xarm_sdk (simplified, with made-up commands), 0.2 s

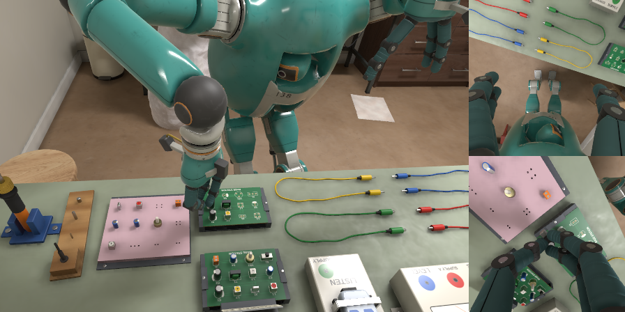R 447 -390 76, -8 3 -100, -65 76 8, 0, tips 0 -7 146, 12 8 147, -12 5 145. L 439 -2 297, 0 0 -100, 0 -100 0, 126, tips 0 75 145, 12 -74 147, -12 -74 147. Camera 815 -505 547, -67 32 -68, 37 93 7
right.set_servo_cartesian([446.7, -389.7, 75.5, 175.5, -2.4, -139.4])
right.set_gripper_position(0)
right.move_thumb(0.0, -7.1, 145.5)
right.move_index(11.5, 8.2, 147.1)
right.move_middle(-11.5, 4.6, 145.1)
left.set_servo_cartesian([439.1, -2.5, 297.1, 180.0, 0.0, 0.0])
left.set_gripper_position(850)
left.move_thumb(0.0, 75.1, 145.4)
left.move_index(11.5, -74.0, 146.6)
left.move_middle(-11.5, -74.0, 146.6)

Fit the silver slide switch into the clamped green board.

right.set_servo_cartesian([437.8, -331.3, 73.6, 174.6, -2.8, -140.3])
right.move_thumb(0.0, -2.3, 143.5)
right.move_index(11.5, 1.7, 144.4)
right.move_middle(-11.5, 4.6, 145.2)
left.set_servo_cartesian([439.1, -2.5, 297.0, 180.0, 0.0, 0.0])
